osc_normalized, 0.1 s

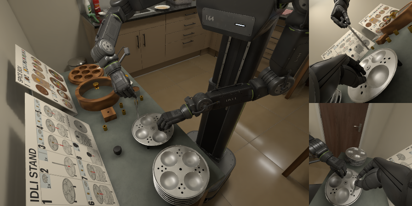R 443 -153 197, -38 22 -90, 50 87 0, 0, tips 12 31 105, 13 46 106, 5 38 55, -8 35 49, -18 34 44. L 391 -47 44, 38 -21 -90, -79 44 -43, 1, tips 13 -33 104, 20 -46 105, 5 -47 106, -8 -34 56, -18 -33 50. Base. Camera 746 297 632, -50 -55 -67, -72 69 -2

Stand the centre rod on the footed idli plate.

[-0.032, 0.090, -0.018, 0.000, 0.000, 0.000, 1.00, 0.000, 0.000, 0.000, 0.000, 0.000, 0.000, 0.000, 0.000, 0.000, 0.000, 0.000, 0.000, 0.000, 0.000, 0.000, 0.000, 0.000, 0.000, 0.000, 0.000, 0.000, 0.54, 0.000, 0.000, 0.000, 0.000, 0.000, 0.000, 0.000, 0.000, 0.000, 0.000, 0.000, 0.000, 0.000, 0.000, 0.000, 0.000, 0.000, 0.000]
